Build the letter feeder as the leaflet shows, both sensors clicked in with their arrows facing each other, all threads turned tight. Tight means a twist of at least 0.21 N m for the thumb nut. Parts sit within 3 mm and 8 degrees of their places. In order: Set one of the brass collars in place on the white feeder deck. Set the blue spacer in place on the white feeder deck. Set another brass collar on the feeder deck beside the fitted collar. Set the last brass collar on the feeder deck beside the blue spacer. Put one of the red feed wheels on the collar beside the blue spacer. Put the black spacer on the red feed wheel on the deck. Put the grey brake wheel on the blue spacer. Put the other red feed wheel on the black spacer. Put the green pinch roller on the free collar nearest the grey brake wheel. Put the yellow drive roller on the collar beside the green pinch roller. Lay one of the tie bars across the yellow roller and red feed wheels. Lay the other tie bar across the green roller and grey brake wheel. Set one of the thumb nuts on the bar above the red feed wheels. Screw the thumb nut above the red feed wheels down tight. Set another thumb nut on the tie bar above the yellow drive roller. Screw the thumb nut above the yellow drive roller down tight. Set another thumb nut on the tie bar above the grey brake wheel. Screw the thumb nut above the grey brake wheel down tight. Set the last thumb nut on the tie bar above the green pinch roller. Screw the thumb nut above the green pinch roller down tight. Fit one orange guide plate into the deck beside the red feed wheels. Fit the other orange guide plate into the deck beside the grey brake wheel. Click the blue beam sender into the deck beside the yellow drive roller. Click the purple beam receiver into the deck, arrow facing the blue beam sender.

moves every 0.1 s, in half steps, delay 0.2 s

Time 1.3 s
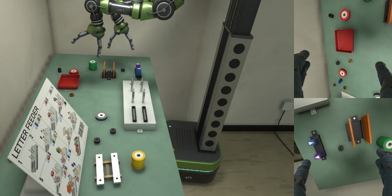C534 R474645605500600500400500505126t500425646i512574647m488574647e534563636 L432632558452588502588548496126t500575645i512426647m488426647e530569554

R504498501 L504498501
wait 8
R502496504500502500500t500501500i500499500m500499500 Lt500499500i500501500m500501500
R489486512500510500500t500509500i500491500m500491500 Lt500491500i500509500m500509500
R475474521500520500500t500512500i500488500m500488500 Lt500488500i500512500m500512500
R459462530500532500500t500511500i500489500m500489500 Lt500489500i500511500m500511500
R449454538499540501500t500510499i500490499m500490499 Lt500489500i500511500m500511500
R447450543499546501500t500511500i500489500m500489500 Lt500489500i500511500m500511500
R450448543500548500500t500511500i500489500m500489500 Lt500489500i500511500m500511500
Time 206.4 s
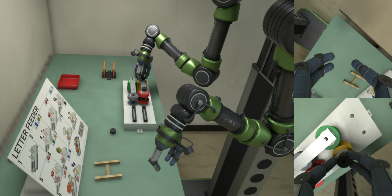C534 R510658537499600500549501587022t500480645i512518647m488519647e585630506 L529647379500600500422500437034t500526646i512475646m488475647e621627397

Rt500523489i500483493m500482493
R503498500500504500500t500522490
R501498501500528500500i500482493
R501498501500558500500t500523489m500482493
R501498501500578500500i500482492
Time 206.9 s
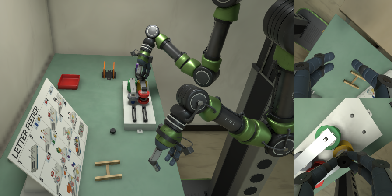C534 R510658537500600500553500585018t500482644i512517646m488517646e586630505 L528647379500600500422500437034t500526646i512475646m488475647e621627397

R501498501500586500500t500526487i500479491m500479492
R501498501500588500500t500528486i500478490m500478491
R501498501500588503500t500530484i500476489m500476490
R501498501500588503500
R501498501501586501500
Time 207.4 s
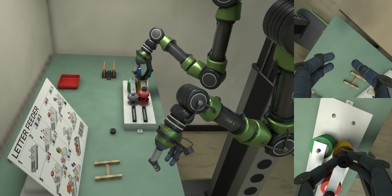C534 R510658538501600500592500539017t500483644i512517646m488517646e594630500 L528647379500600500422500437034t500526646i512475646m488475647e621627397

R501498501501586501500
R503496503501582501500
R501496501500558503500
R503498500500532503500
hold
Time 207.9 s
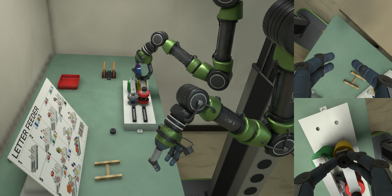C534 R510658538500600500599500484017t500483644i512515646m488517646e600629498 L528647379500600500422500437034t500526646i512475646m488475647e621627397

Rt500529485i500478490m500474488
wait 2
Rt500515494i500489496m500486495
Rt500500499i500499500m500499500
Rt500499500i500501500m500501500
Rt500498500i500503500m500502500
Rt500497500i500504500m500503500
Rt500495500i500507500m500505500
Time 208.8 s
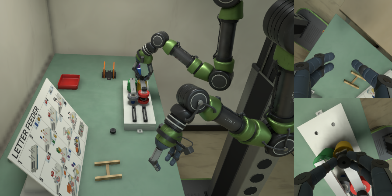C534 R510658538499600500597501475021t500480644i512516646m488520647e601629498 L529647379500600500422500437034t500526646i512475646m488475647e621627397

Rt500494501i500507500
Rt500497501
Ri500502500m500501500
hold
hold
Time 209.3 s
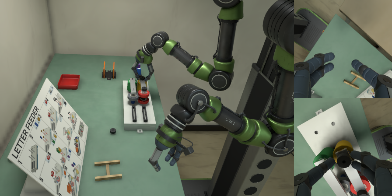C534 R510658538499600500597501475033t500475645i512525646m488525647e601629498 L529647379500600500422500437034t500526646i512475646m488475647e621627397

R501498499500464500500
R501498499501428499500t500499500
R501498499500400500500
R501500499500392500500
R500500500499390501500
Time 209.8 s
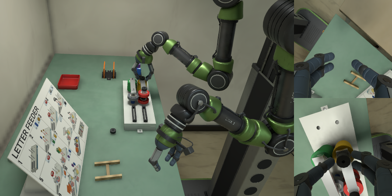C534 R510658538500600500600500500033t500475645i512525646m488525647e600629498 L529647379500600500422500437034t500526646i512475646m488475647e621627397

R500498500499390501500
R500498500500390500500
R503498500500396500500
R504498498500426500500
hold
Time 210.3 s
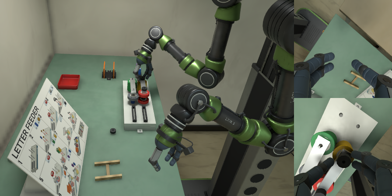C534 R510658537499600501563500578034t500474645i512525646m488525647e588630504 L528647379500600500422500437034t500526646i512475646m488475647e621627397

R504498498
hold
hold
hold
hold
Rt500504500i500495500m500495500
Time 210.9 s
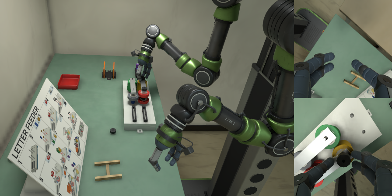C534 R510658537499600500549500587034t500474645i512525646m488525647e586630505 L528647379500600500422500437034t500526646i512475646m488475647e621627397

hold
Rt500504500m500494500
Rt500504500i500495500m500494500
Rt500504500i500495500m500494500
Rt500504500i500498500m500494500
R501498499t500505498i500496498m500495498
Rt500517493i500486495m500486494
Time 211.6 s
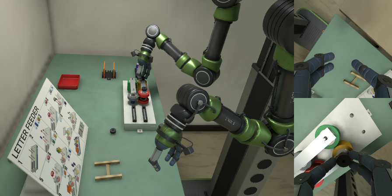C534 R510658537499600500549500587022t500480645i512519647m488517647e586630505 L529647379500600500422500437034t500526646i512475646m488475647e621627397

Rt500527486i500478490m500478489
Rt500522490i500481493m500482492
R501498499500516500500
R500496500500544500500
R501496501500568500500t500522490i500480492m500481492
R501498501500582500500t500525488i500478491m500479491
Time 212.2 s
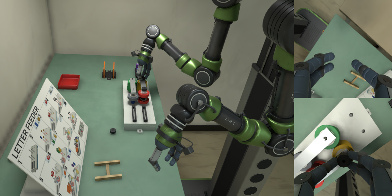C534 R510658537500600500553500585017t500482644i512518646m488515646e586630505 L528647379500600500422500437034t500526646i512475646m488475647e621627397

R501498501501586501500t500528485i500476489m500477489
R501498501500588503500t500529484i500475488m500476488
R501496501500578503500m500476489
R502496504500560503500i500474488m500478489
R500496506501544501500
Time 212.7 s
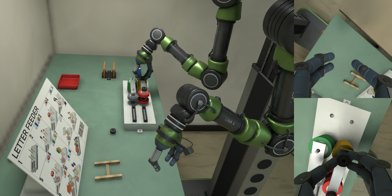C534 R510658537501600500592499540016t500482644i512518646m488513645e594630500 L528647379500600500422500437034t500526646i512475646m488475647e621627397

R500496508501536501500i500472488m500485493
R500496508501532501500
R503500503500492500500
hold
hold
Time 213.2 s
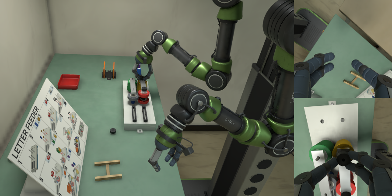C534 R510658537500600500599500512015t500483644i512518646m488511645e598629498 L528647379500600500422500437034t500526646i512475646m488475647e621627397

hold
R503500503
Rt500518492i500482493m500490496
R503498503t500503499i500497499m500498499
Rt500499500i500501500m500501500
R503496503t500498500i500502500m500503500
Rt500497500i500503500m500503500
R503494503t500494500i500506500m500510501
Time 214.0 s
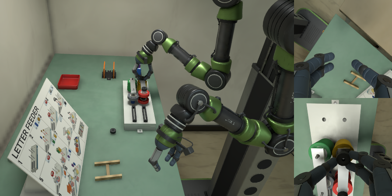C534 R510658537500600500598500520019t500480644i512520647m488512645e597629498 L529647379500600500422500437034t500526646i512475646m488475647e621627397

R503486497t500486501i500511500m500520501
R505466483500496500500t500489501m500522501
R511454458500492500500t500494501i500506500m500512501
R518456421499484501500m500503500
R524468394499480501500
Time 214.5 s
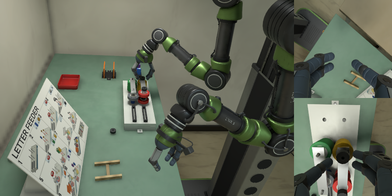C534 R510656536500600500598500521043t500469645i512529647m488529646e597629499 L529647379500600500422500437034t500526646i512475646m488475647e621627397

R527476381500476500500
R528480390500478500500
R522486414497484500500
R514490443497490500500
R506496470
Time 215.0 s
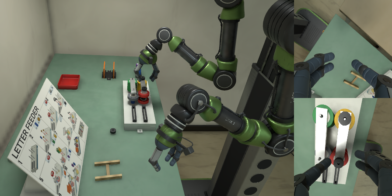C534 R515648513500600501594500535047t500468646i512531647m488532646e608628499 L529647379500600500422500437034t500526646i512475646m488475647e621627397

hold
hold
hold
hold
B501499500
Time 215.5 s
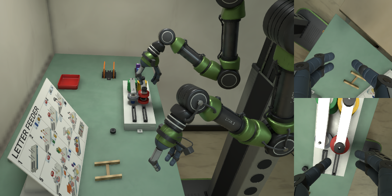C534 R516647508500600500592500538047t500468646i512531647m488532646e609627500 L529647379500600500422500437034t500526646i512475646m488475647e621627397

B504494500
B509485500
B515475500
B520467499
B524460499
B528454499
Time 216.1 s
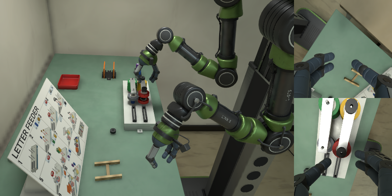C534 R512647513499600500592501538047t500468646i512531647m488532646e605627506 L525647384500600500422500437034t500526646i512475646m488475647e616627402

R500500500 B531449499
B533446499
B534444499
B534443499
B534444499
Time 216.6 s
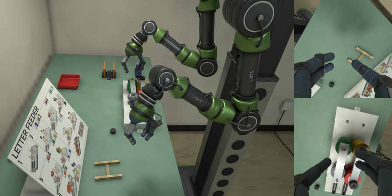C534 R492647541500600500593500538047t500468646i512531647m488532646e583627536 L504647412500600500422500438034t500526646i512475646m488475647e594627432

B533446499
B530450499
B527455499
B524462499
B519469499
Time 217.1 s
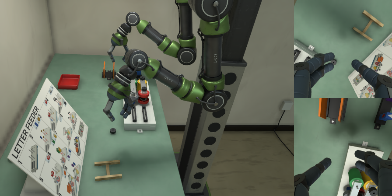C534 R472648570500600499593500538047t500468646i512531647m488532646e564627563 L483647441500600499422500438034t500526646i512475646m488475647e574627459

B514477499
B509485500
hold
hold
hold
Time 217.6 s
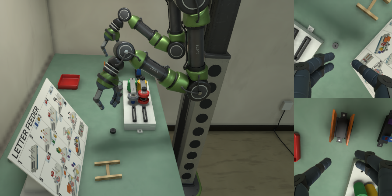C534 R462648583500600499593500537047t500468646i512531647m488532646e556627574 L474647454500600499421500438034t500526646i512475646m488475647e566627470

hold
hold
hold
hold
hold
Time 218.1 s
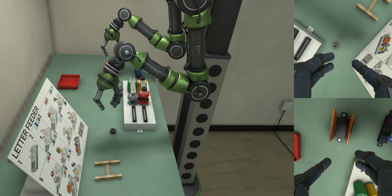C534 R463647582500600500593500537047t500468646i512531647m488532646e556627573 L474647453500600500421500438034t500526646i512475646m488475647e566627469

hold
R506506470500490500500 L497478489500498500500
R510514442500482500500 L489456479500494500500
R514522407500470500500 L480430465500490500500
R516528387500464500500 L472416453500488500500
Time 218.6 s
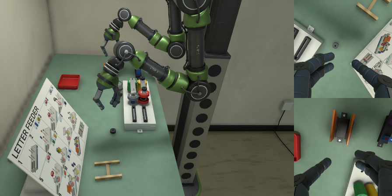C534 R463648579500600500592500540047t500468646i512531647m488532646e558627575 L474645452500600500422500438034t500526646i512475646m488475647e563628470

R518532373500460500500 L468418441500486500500
R518534370500458500500 L465432435500484500500
R520532369497458500500 L469454442500484500500
R520532369497456500500 L477472457500488500500
R520534369497456500500 L488486475
